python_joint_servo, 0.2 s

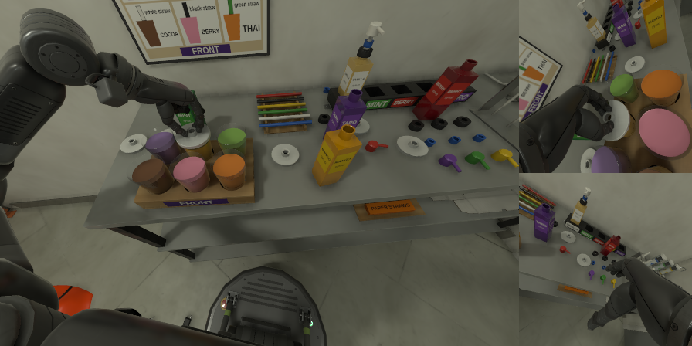R joints 40 103 12 110 103 -89 22, 383 -430 281, 0 0 -100, 100 0 0, 96, tips 15 -12 123, 21 106 124, 4 106 125, -13 107 122, -28 104 102. L joints 83 69 -47 120 91 -79 10, 457 248 137, 0 0 -100, -77 64 0, 16, tips 15 -32 124, 24 -64 126, 6 -63 125, -10 -43 55, -22 -42 51. Torso joints 160. Base. Head 10 45. Camera 169 14 425, 54 12 -83, 17 -98 -3
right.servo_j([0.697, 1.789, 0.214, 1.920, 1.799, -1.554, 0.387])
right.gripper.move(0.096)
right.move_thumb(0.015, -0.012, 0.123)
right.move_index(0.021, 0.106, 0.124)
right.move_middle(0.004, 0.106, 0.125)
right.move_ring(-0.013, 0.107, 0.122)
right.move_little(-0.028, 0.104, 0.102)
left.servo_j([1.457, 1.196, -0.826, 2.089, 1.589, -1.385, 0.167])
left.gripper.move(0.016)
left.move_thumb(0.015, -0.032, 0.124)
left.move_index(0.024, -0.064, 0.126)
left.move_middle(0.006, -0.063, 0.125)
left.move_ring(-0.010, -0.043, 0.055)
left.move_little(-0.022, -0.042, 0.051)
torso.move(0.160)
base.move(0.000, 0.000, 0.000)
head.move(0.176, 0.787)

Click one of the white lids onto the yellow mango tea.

right.servo_j([0.697, 1.787, 0.212, 1.921, 1.797, -1.554, 0.388])
left.servo_j([1.462, 1.192, -0.825, 2.087, 1.590, -1.390, 0.167])
left.gripper.move(0.001)
left.move_thumb(0.017, -0.048, 0.119)
left.move_index(0.022, -0.055, 0.123)
left.move_middle(0.006, -0.056, 0.122)
left.move_ring(-0.010, -0.043, 0.056)
left.move_little(-0.021, -0.042, 0.051)
head.move(0.175, 0.786)
